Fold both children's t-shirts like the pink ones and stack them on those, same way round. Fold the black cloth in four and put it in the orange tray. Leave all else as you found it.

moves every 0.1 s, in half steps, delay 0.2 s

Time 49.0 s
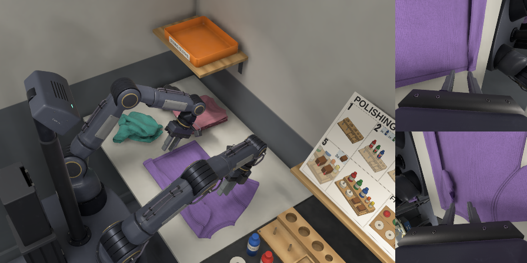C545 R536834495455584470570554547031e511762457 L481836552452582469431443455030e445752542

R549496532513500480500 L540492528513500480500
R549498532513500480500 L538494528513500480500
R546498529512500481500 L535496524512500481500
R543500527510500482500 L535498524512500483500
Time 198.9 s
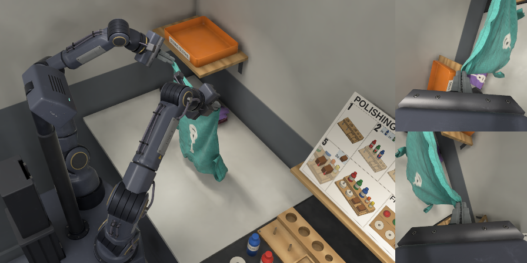C545 R525730505553565555566428521002e463733413 L487730563571565526454571447001e379734547

hold
hold
hold
hold
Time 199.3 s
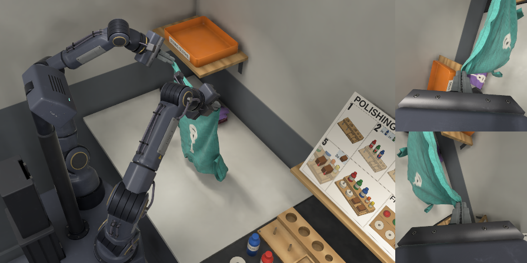C545 R525730505553565555566428521002e463733413 L487730563571565526454571447001e379734547

hold
hold
hold
hold
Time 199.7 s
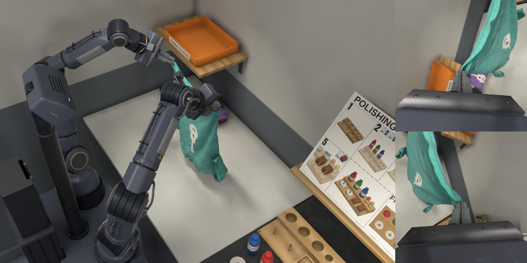C545 R525730505553565555566428521002e463733413 L487730563571565526454571447001e379734547

hold
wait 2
R495498476499504497500 L518498493507506494500
R489498454496510494500 L539498486511512490500e515504520
R487498444495514491500 L550498480514516489500e522506525
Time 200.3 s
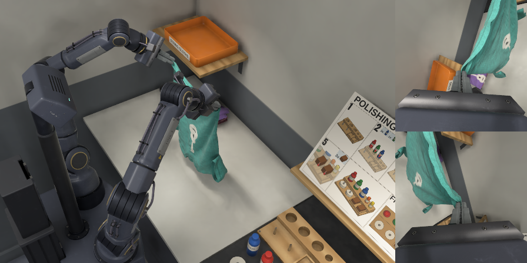C545 R525730505553565555566428521002e463733413 L487730563571565526454571447001e379734547

R486498446493514491500 L551498483514516489500
R487500449492512492500 L551498478514516489500
R486500448494512493500 L553500477514516489500
R486500452495512491500 L554500476512516488500
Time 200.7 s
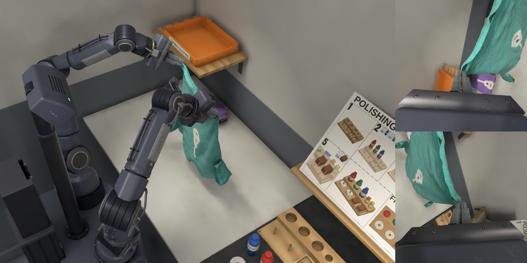C545 R523730495560564548564425518002e458734406 L497730560578557524455579458001e383735552

R485500454493512491500 L553500473512516488500
R485500454492514492500 L554500471514516489500
R486500457494514493500 L553500469514516489500
R487500459494512493500 L555500465514514489500
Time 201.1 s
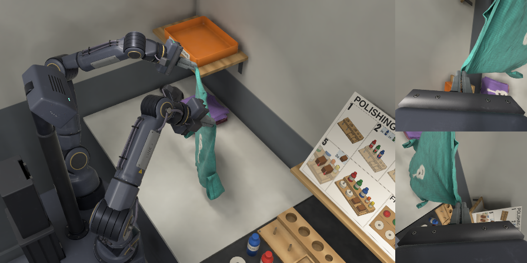C545 R520731483569561538561422516002e452736399 L510731554586548519458587473001e391737557

R485500459493512491500 L555500463514516489500
R486500461492512492500 L554498460512516488500
R487500464492512492500 L554500460512516488500
R489500465494514493500 L554500456514516489500
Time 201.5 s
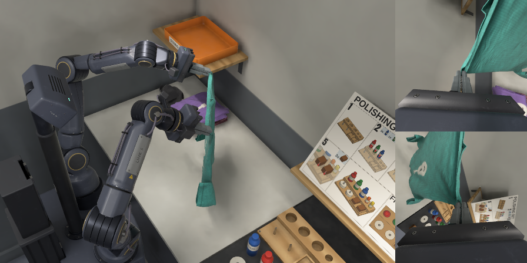C545 R518731476575559530558420514002e449738396 L521731548590540514462591485001e398738559

R487502466495514491500 L555500454512516488500
R488502468497514492500 L554500451507512490500e557516503
R489502469498514495500 L552502451501510492500
R491502470499514497500 L555502448501510492500
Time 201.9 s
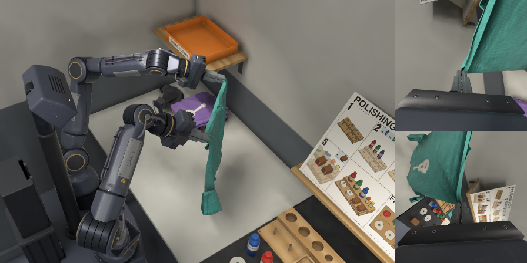C545 R515731468580556520555417513002e446739394 L533731539594532506468595497001e408740560

R491502470502514496500e495506491 L553502449500512491500
R492502473502516496500 L550502445500512491500
R494502473500516496500 L551502444500510491500
R496504474500516496500 L550502441500510491500
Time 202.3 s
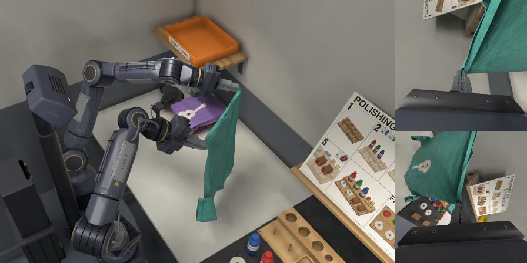C545 R514732462583554511553416508002e443740391 L545732528596527499473596500001e421744558

R496504474500514496500 L550504441499510493500
R498504475500514496500 L548504440499510493500
R500506476500514496500 L547504437500510491500
R500506476502516496500 L546504435500510491500
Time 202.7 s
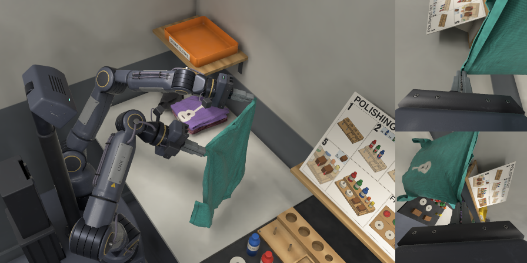C545 R513733457586551502551414502002e442741391 L556733516597522491478598501001e433747553

R499504478502516496500 L545504437500510491500
R502504479499514497500 L545504437500512491500e556534461
R505506478499514497500 L543506436500512491500e553534458
R505506478500514496500 L542506433499510493500e551536448
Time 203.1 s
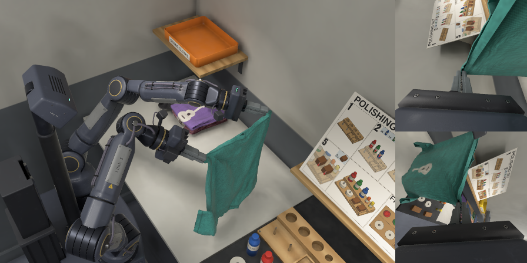C545 R514735451587549492549413496002e440741390 L567735502597517484484599502001e444752545

R504506480500514496500 L537502435499508493500
R503502488501510498500 L524502460500506496500
R499500497 L507498488
L497496503
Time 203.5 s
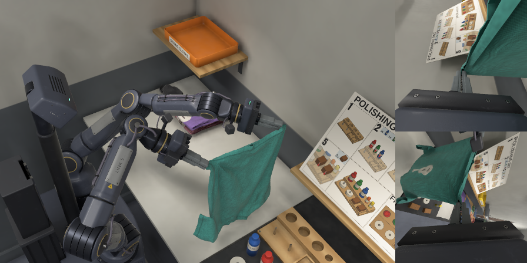C545 R516736447587547483546412491002e438741391 L576736488596512476488599502001e455760534

hold
hold
hold
hold
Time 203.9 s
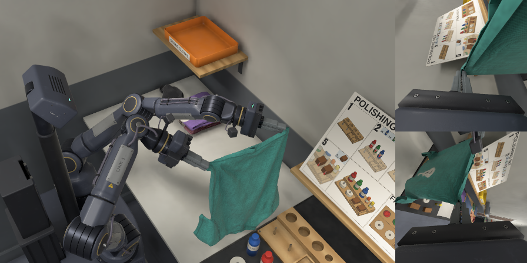C545 R516736446586547482546412490002e439741391 L578736486596511475489599503001e456761532

L497498503
hold
hold
hold
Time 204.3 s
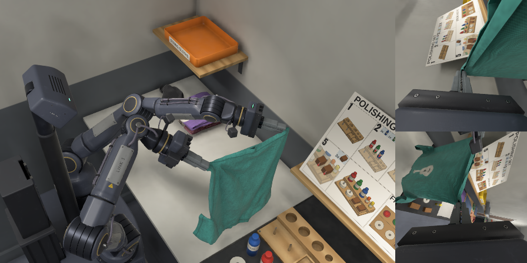C545 R516737446586547482546412490002e438741391 L578737486596511475489599503001e456761533

hold
hold
hold
hold
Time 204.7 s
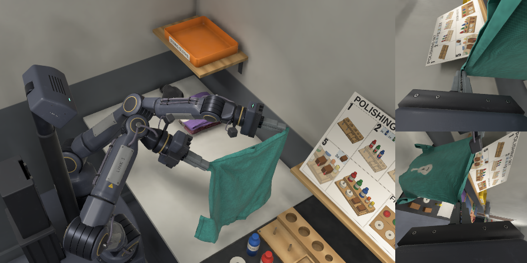C545 R516737446586547482546412490002e438741391 L578737486596511475489599503001e456761533

hold
hold
hold
hold
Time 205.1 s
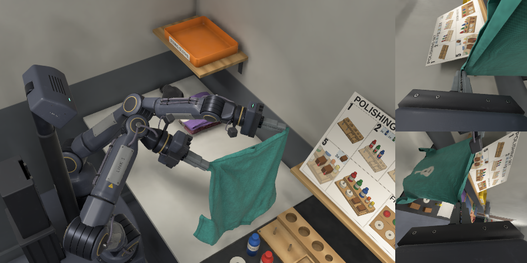C545 R516737446586547482546412490002e438741391 L578737486596511475489599503001e456761533

hold
hold
hold
hold
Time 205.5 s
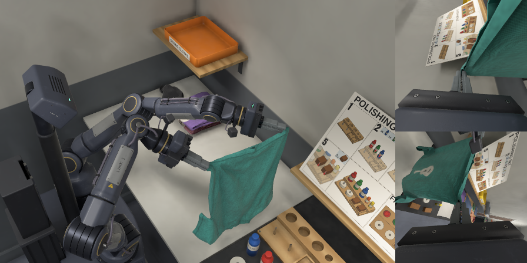C545 R516737446586547482546412490002e439741391 L578737486596511475489599503001e456761533

hold
hold
hold
hold
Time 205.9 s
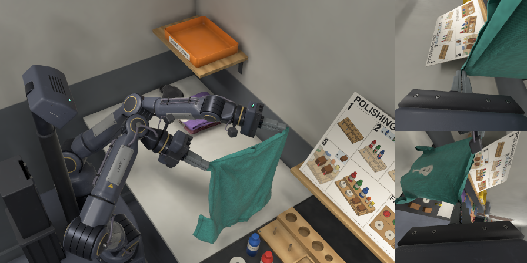C545 R516737446586547482546412490002e438741391 L578737486596511475489599503001e456761533

hold
hold
hold
hold
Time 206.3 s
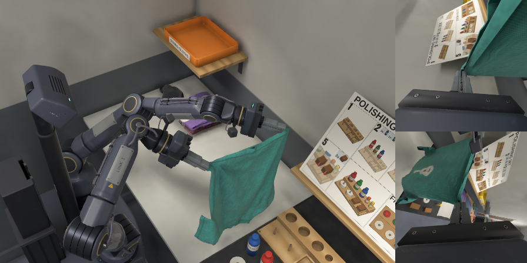C545 R516737446586547482546412490002e438741391 L578737486596511475489599503001e456761533

hold
hold
hold
hold
hold
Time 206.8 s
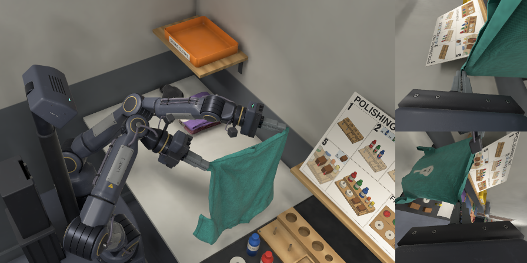C545 R516737446586547482546412490002e438741391 L578737486596511475489599503001e456761533

hold
hold
R492508508500502500500 L492506508502500501500
R487518514501502503500 L487516514501500503500
R484524521502504505500 L483524523502500505500
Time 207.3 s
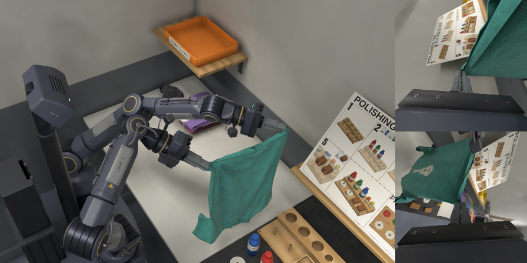C545 R516737446586547482546412490002e438741391 L578737486596511475489599503001e456761533

R481526524501504507500 L481526524502500505500
R480530526501502507500 L480530526501500507500
R479532528501504507500 L479532528501500507500
R476534531504508511500 L476534531502500510500
